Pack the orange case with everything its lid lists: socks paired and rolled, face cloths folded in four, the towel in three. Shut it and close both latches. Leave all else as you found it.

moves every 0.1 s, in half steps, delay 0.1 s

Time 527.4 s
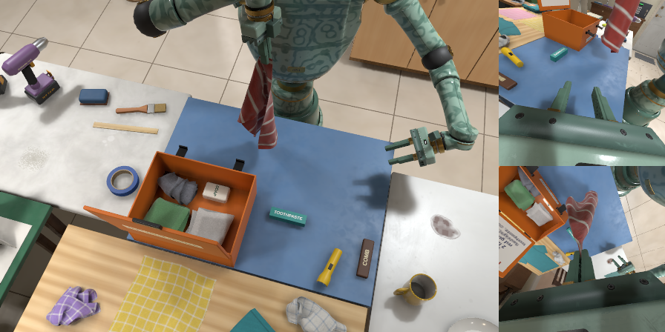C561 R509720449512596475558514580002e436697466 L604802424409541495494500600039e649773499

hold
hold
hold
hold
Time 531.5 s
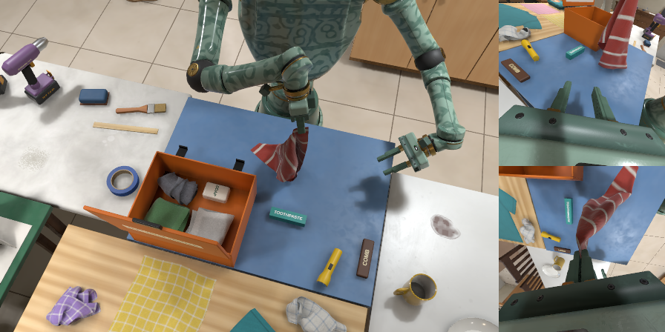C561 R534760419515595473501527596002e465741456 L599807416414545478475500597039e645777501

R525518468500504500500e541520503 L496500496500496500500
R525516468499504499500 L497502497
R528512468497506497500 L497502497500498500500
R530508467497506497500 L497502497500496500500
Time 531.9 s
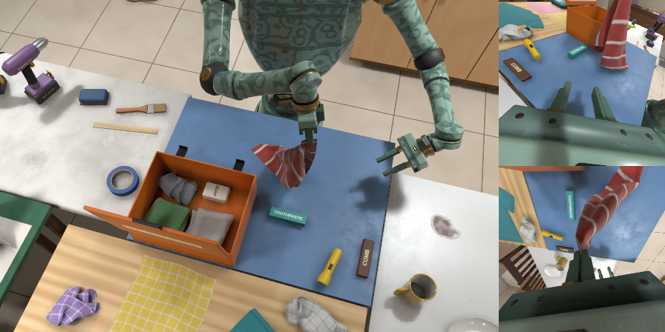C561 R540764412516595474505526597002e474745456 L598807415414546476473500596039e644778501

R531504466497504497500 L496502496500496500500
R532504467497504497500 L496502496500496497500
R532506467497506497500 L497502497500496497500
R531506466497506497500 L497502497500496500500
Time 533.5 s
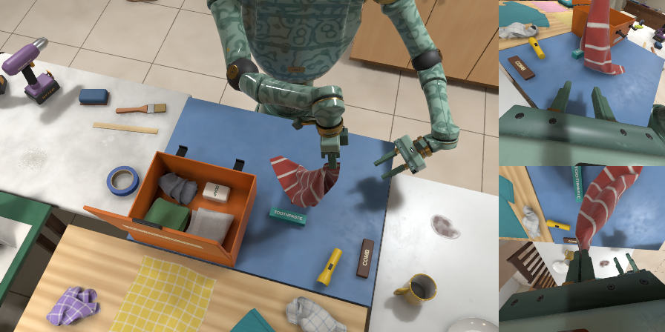C561 R554768396517594470514528595002e492741456 L597809413416547472468500595039e643779501

hold
hold
hold
hold
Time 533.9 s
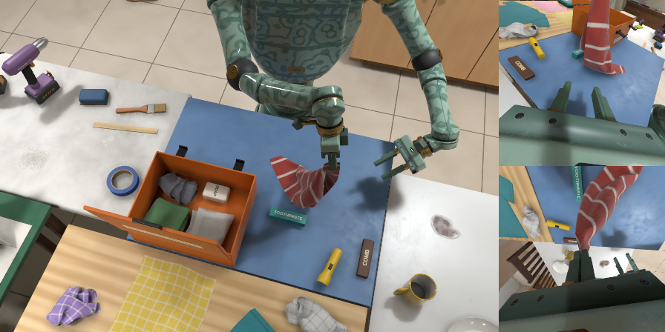C561 R554768396517594470514528595002e492741456 L597809413416547472468500595039e643779501

hold
R498486515501502499500 L490494504500508503500
R497474530503502497500 L481490506500518508500
R497470535504502499500 L477490508500522508500
R499470534504502499500 L477490508500520508500
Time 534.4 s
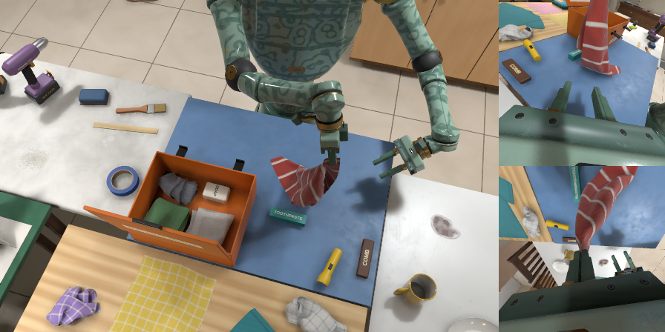C561 R554765399518594471515527595002e491741456 L595808414413544477474499597039e642779499

R499470534504502499500 L478490509501520510500
R497470535 L478490509501522510500
R497468535504502499500 L479490506500522508500
R499468534 L480490508500522508500
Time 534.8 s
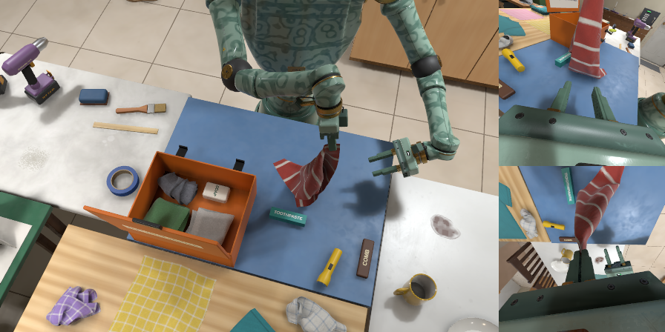C561 R554758407519594473517524595002e488740455 L590806416408538492490498599039e640777492

R500470535503502497500 L478490509500522508500
R500470535504502496500 L478490509500520508500
R497470535 L480490508500520508500
R496470534504502499500e489478494 L480490508501522510500
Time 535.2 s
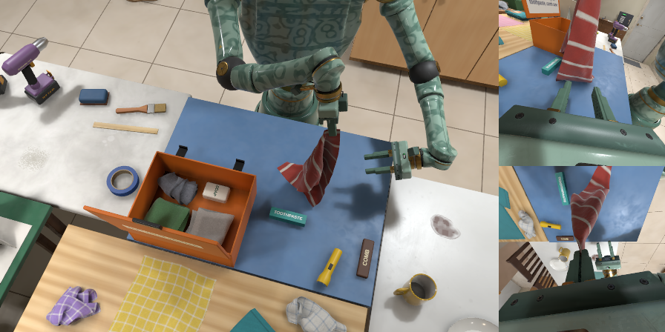C561 R554752414520595475519522596002e485736454 L586804417405532507507498600039e636775485

R499470534504502499500 L480490508501522510500
R499470534504502499500 L481490509500520508500
R499470534504502499500 L481488509500520508500
R500470533503502497500 L483490508500520508500
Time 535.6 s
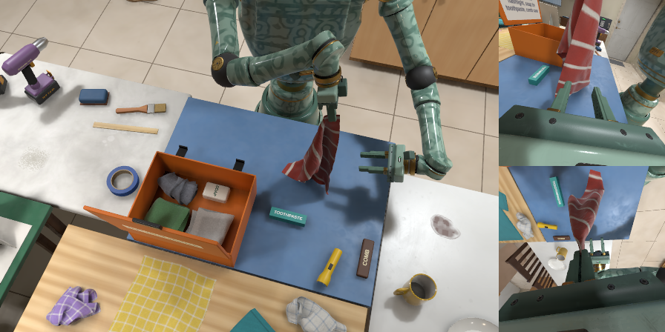C561 R553745422521595477520519596002e482730452 L581802419406525523523499597039e632773478

R499482520 L488494505498512504500
hold
L500500503500502500500
hold
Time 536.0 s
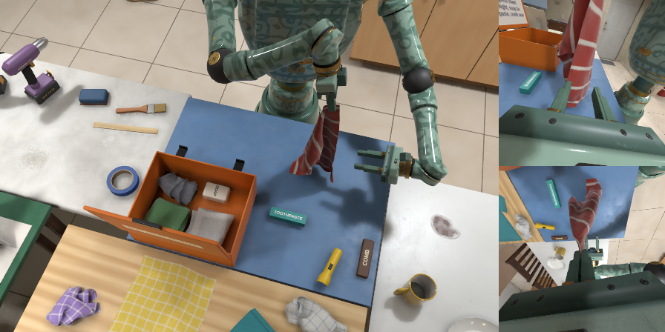C561 R553741426522595478521518596002e480727452 L579800420407521531532500595039e628771473

hold
R499498501
hold
hold
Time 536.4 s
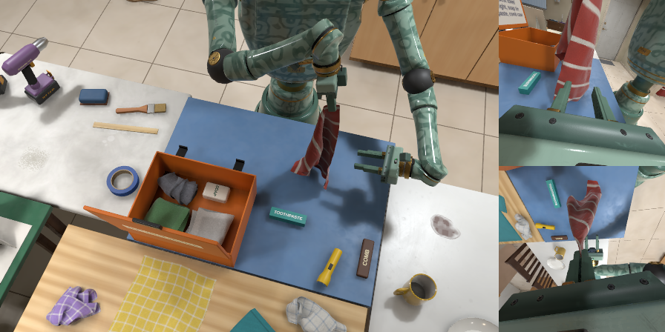C561 R553741426522595478521518596002e480726452 L579800420408521532533500594039e628771473

hold
hold
hold
hold
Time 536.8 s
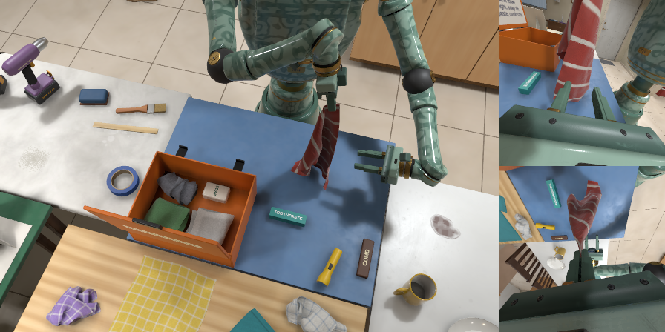C561 R553741426522595478521518596002e480726452 L579800420408521532533500595039e628771473

hold
hold
hold
hold
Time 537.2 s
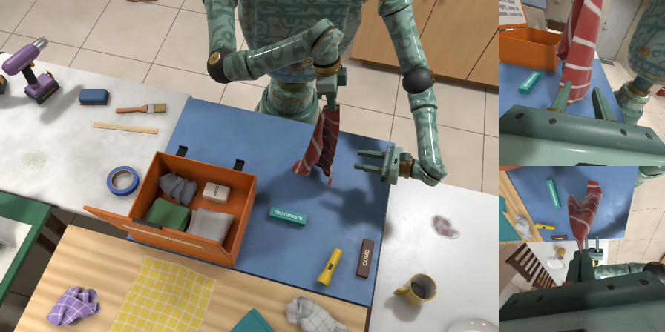C561 R553741426522595478521518596002e480726452 L579800420408521532533500595039e628771473

hold
hold
hold
hold
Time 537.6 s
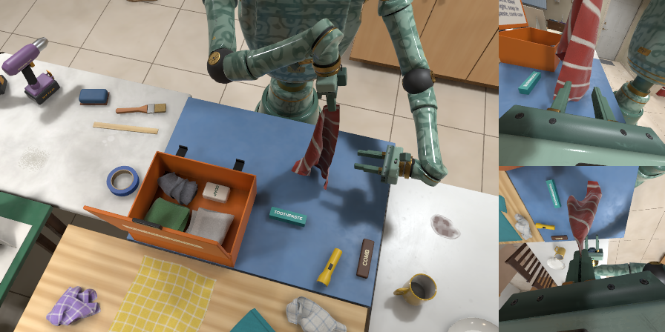C561 R553741426522595478521518596002e480726452 L579800420408521532533500595039e628771473

hold
hold
hold
hold
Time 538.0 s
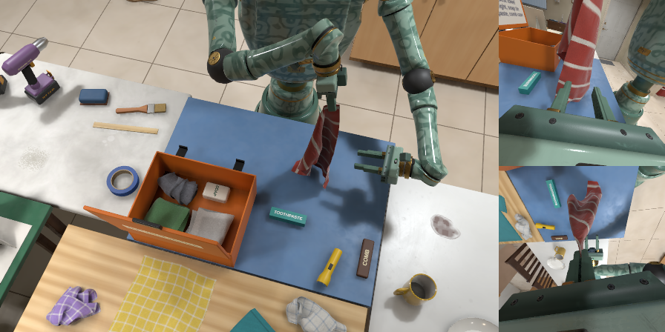C561 R553741426522595478521518596002e480726452 L579800420408521532533500595039e628771473

hold
hold
hold
hold
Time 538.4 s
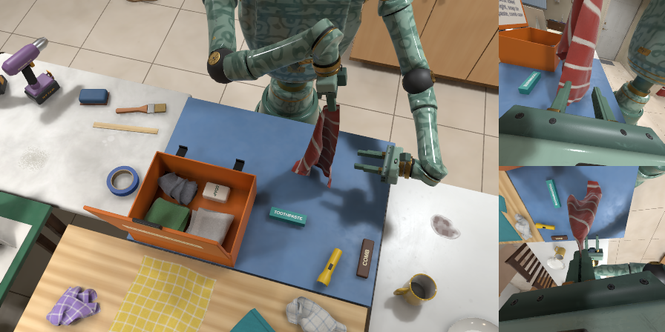C561 R553741426522595478521518596002e480726452 L579800420408521532533500595039e628771473

hold
hold
hold
hold
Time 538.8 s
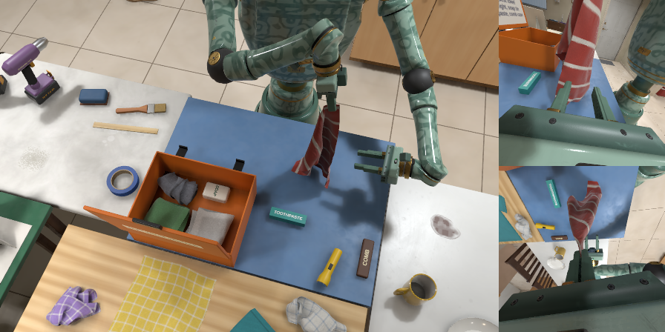C561 R553741426522595478521518596002e480726452 L579800420408521532533500595039e628771473

hold
hold
hold
hold
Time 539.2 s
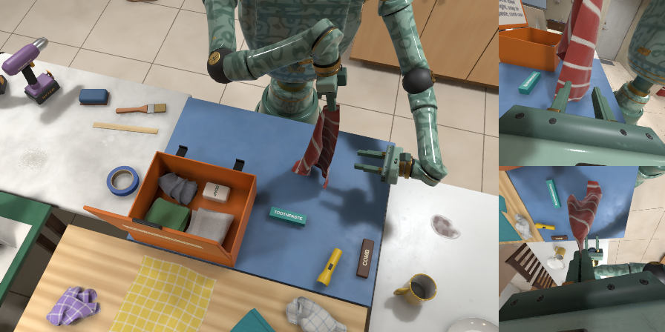C561 R553741426522595478521518596002e480726452 L579800420408521532533500595039e628771473

hold
hold
hold
hold
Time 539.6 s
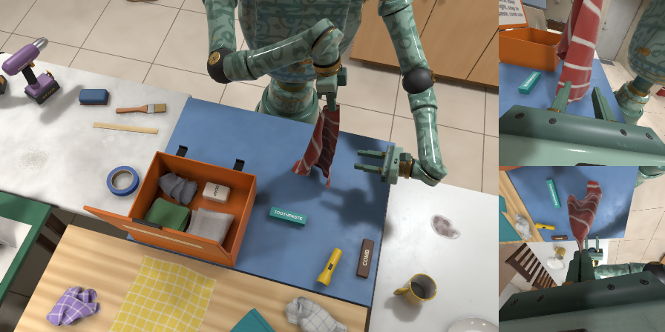C561 R553741426522595478521518596002e480726452 L579800420408521532533500595039e628771473

hold
R501498501501488499500 L499494501
R501498501501478499500 L496490501501502501500
R500500503500476500500 L496488501
R500500503500474500500 L496486501501502501500
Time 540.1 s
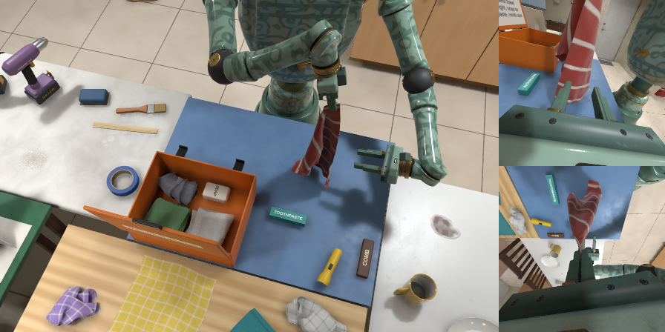C561 R553741426525595481511517598002e481728452 L578799420408520533533500594039e628770473

R501498504500474500500 L499486501
R501498504500474500500 L499488501499504501500
R500500503500474500500 L497488503
R500500503500474500500 L496488501501502501500
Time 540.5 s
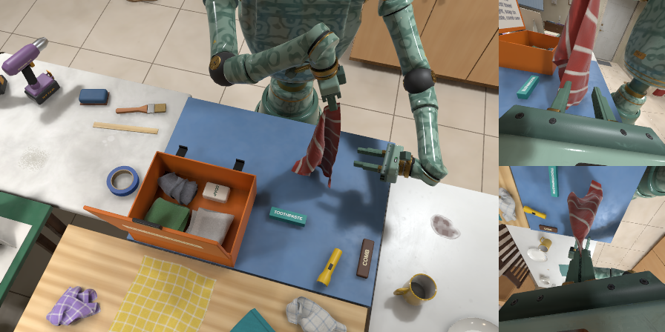C561 R553741427528595486491517598002e481730452 L578797420408519535535500594039e628770472

R500500503500474500500e511514503 L497488503501502501500
R501498501500474500500 L497486503501504501500e493500498
R500500503500474500500 L497488503e489504497
R500498503500474500500 L496488501e489506500
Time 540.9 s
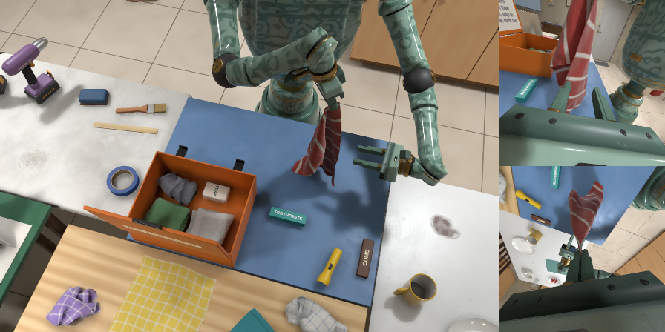C561 R553741427530595492471517594002e483733453 L577794421409518537537500593039e628769472

R500498503500474500500 L496486501499502501500e485508498
R500500503500476500500 L497488503500504503500e482508498
R500500503500486500500 Le487506498
hold
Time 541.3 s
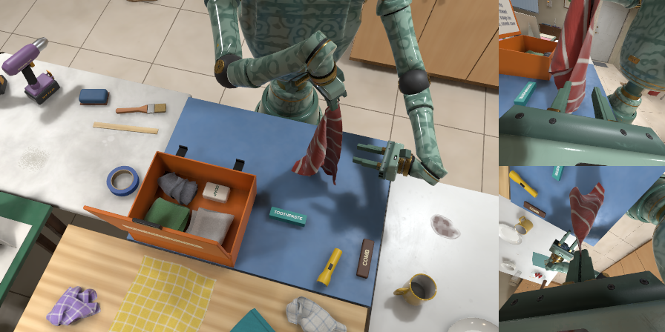C561 R553741427531595498454517587002e484734453 L577792421409517538539500592039e625771471

hold
hold
hold
hold
L500498500
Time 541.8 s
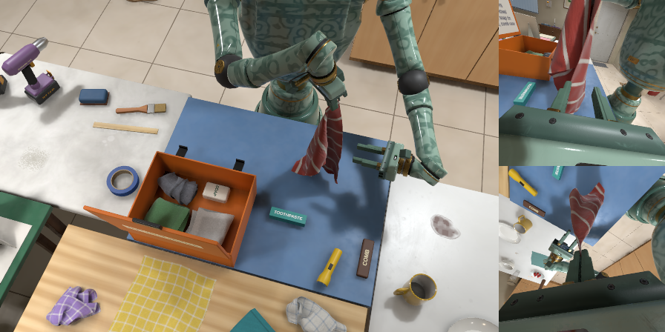C561 R553741427531595498454517587002e485734453 L576792421409517538539500592039e624771471

hold
hold
hold
hold
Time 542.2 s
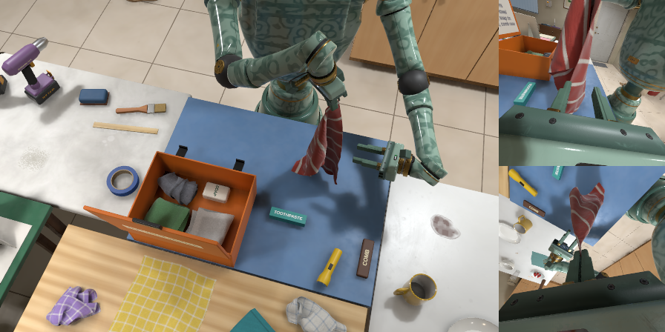C561 R553741427531595498454517587002e485734453 L577791421409517538539500592039e624771471

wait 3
L483496505500498500510
L467492512500498500519
L461492514
L461492514500498500500
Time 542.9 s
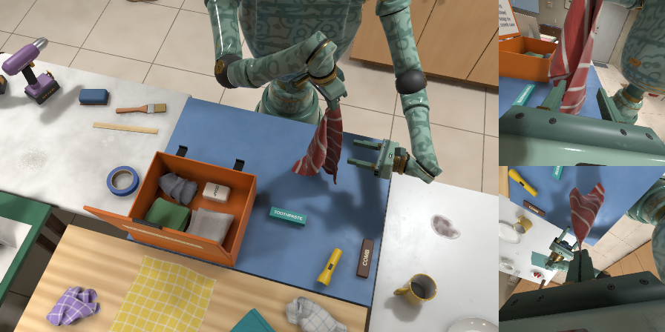C561 R553741427531595498454517587002e485734453 L572790422409517538538500592058e623773473

L461500514
L461506517
L460506518
L463506518500500500493
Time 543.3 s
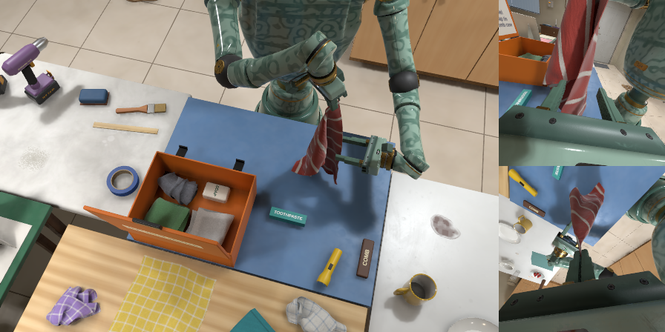C561 R553741427531595498454517587002e485734453 L563791425409517537538500593058e620778477

L479502519
L499500523500500500494
L510500523
L509500522
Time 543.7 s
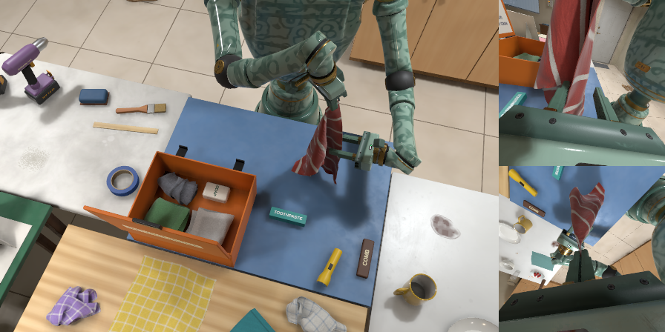C561 R553741427531595498454517587002e485734453 L560792430409517537537500593045e618782481

L505500514
hold
hold
hold
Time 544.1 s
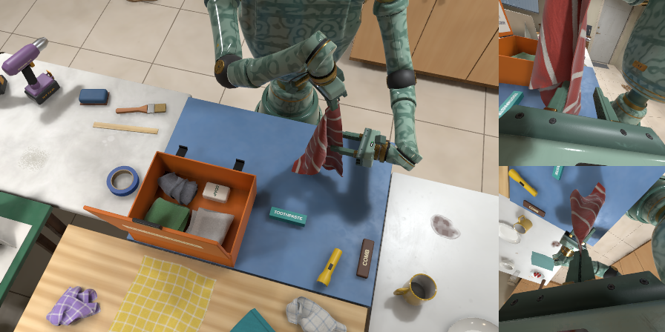C561 R553741427531595498454517587002e485734453 L561792432409517537537500593045e620783484

hold
hold
hold
hold
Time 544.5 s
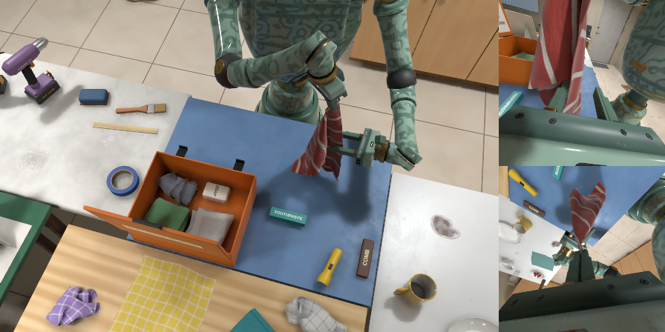C561 R553741427531595498454517587002e485734453 L561792432409517537537500593045e620783484

hold
hold
hold
hold
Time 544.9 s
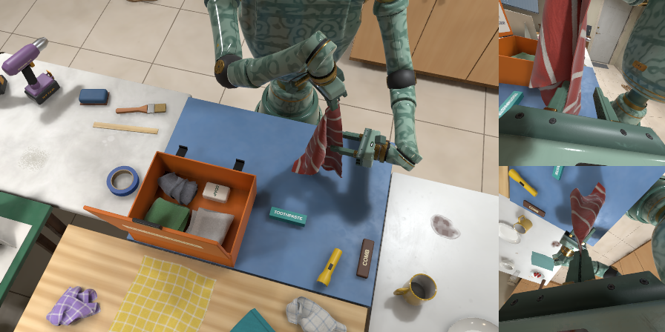C561 R553741427531595498454517587002e485734453 L561792432409517537537500593045e620783484

hold
hold
hold
hold
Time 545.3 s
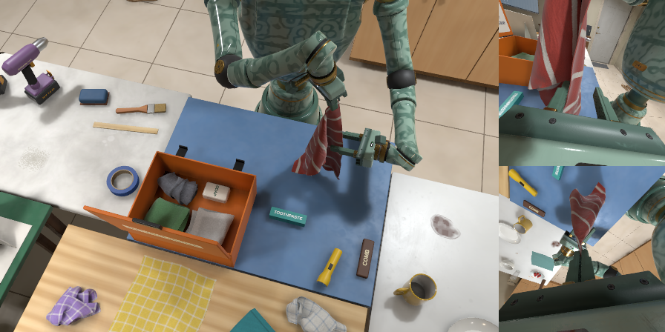C561 R553741427531595498454517587002e485734453 L561792432409517537537500593045e620783484

L499498499500500500487
L497498494500500500475
L497500491e488500492
L497500491500500500489e488500492
L496498493e493496493
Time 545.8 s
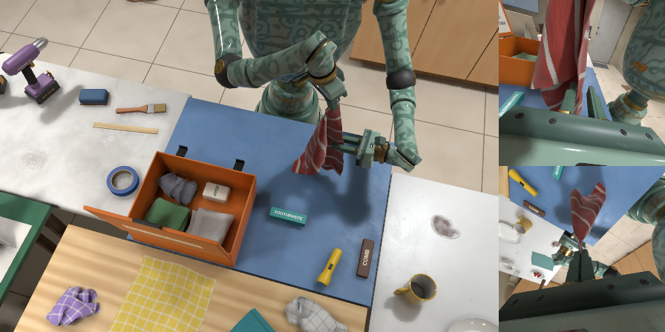C561 R553741427531595498454517587002e485734453 L560792431409517537538500593020e619782483

L495498491500500500495
L495500491
L496500493
L499500496
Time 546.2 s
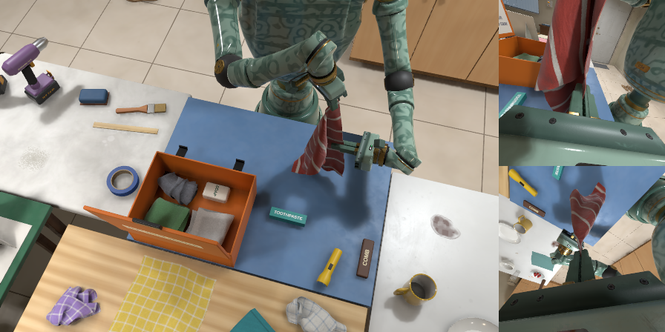C561 R553741427531595498454517587002e485734453 L559791429409517537538500593002e617781480

hold
hold
hold
hold
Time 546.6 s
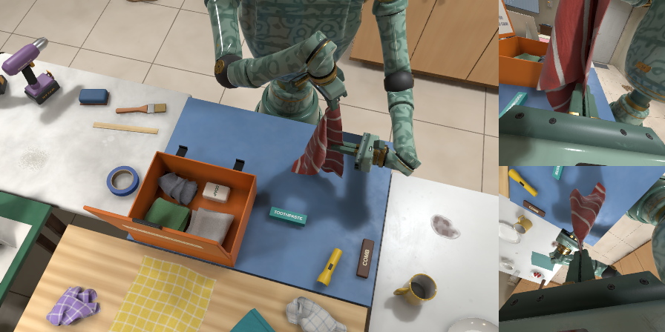C561 R553741427531595498454517587002e485734453 L559792428409517537538500593002e617781480

hold
R497500503 L503498503499500499500
R492504512497510500500 L515490502496500490500
R487508521496520498500 L530482503494500484500
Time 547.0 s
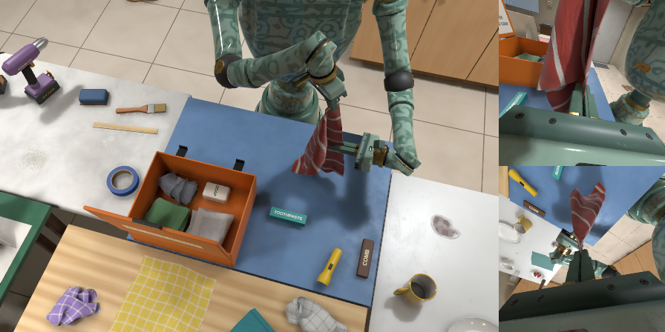C561 R553741427531595497454517587002e484734453 L559791428409517537538500593002e617781480

R483510526496524498500 L534476504492500483500
R483510526494524500500 L535476503492500480500
R482510525494524500500 L535478503492500480500
R482510525496524498500 L535478503492500480500
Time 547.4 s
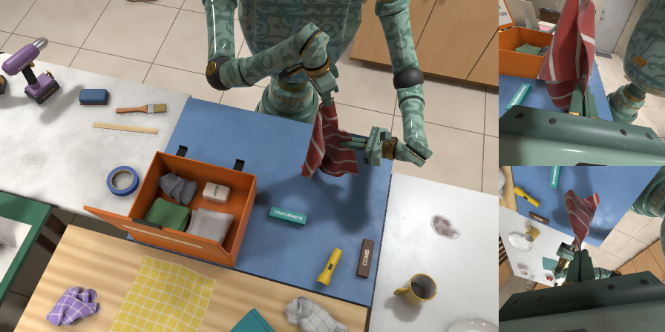C561 R550744432531594488470522593002e478736453 L567787429412532535537500593002e625778480

R485512522502522496500 L528476504492500480500
R485512519506520492500 L520474504491502478500
R485512519505518490500 L518474502491502478500
R485512519505518490500 L518474502491502478500
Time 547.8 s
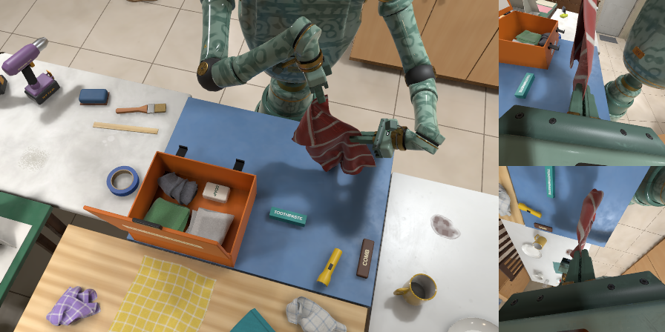C561 R546746437532593483488522597002e471738454 L573782429419548533537500593002e633774480

R487514518505518490500 L520474504491502478500
R487514518506518489500 L520472504490502477500e522472488
R487514518506518489500 L520472504490502477500e520472487
R485512519505518490500 L517474503492502477500
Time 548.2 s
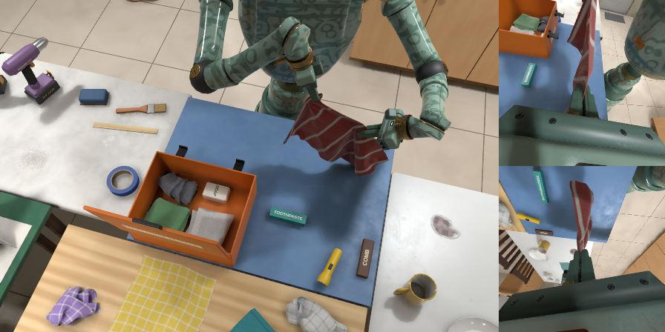C561 R543750441537591481503519598002e465743456 L577776430429564529539500592002e639767477

R488512519506518492500e484524512 L513474505491502478500
R489512518507518490500e484526515 L505474506489502480500
R489514518507518490500 L504474507492502480500
R488514519507518490500 L503474506492502480500
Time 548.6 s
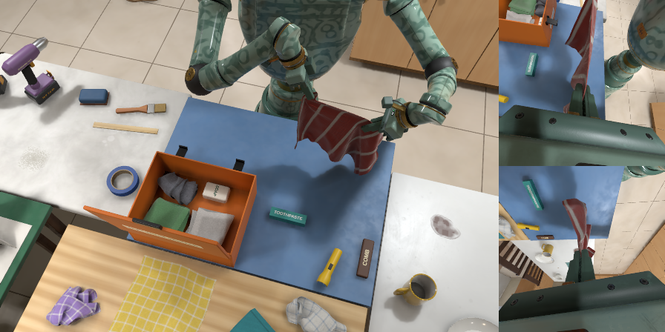C561 R541752445541589480518514597002e461749459 L580771430441577525540501592002e643760474

R488514519507518490500 L503474506492502480500
R489512518507518490500 L504474507491502478500e518452484
R489512518507518490500 L504474507489502480500e516452485
R489512518507516490500 L505476506492502483500
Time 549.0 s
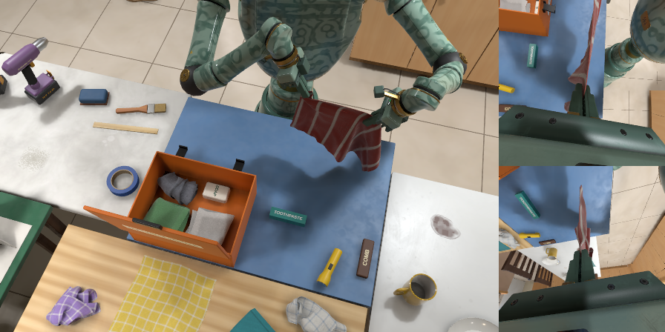C561 R538756449546586479532506595002e457753462 L581765432455587520541500591002e646751470

R491508511504510493500 L504484502495502488500
hold
R499500501
hold
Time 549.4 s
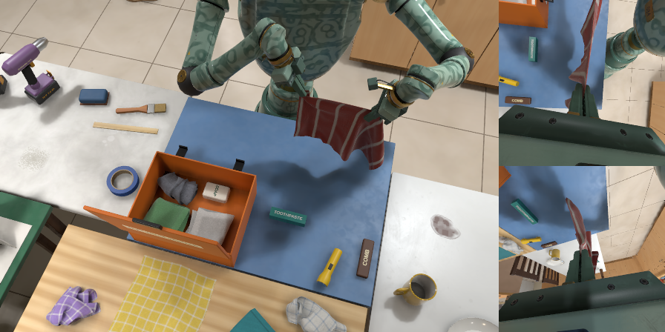C561 R537757451549584477540502592002e454757465 L581762432464592517542500591002e647745468

L503498500
hold
hold
hold
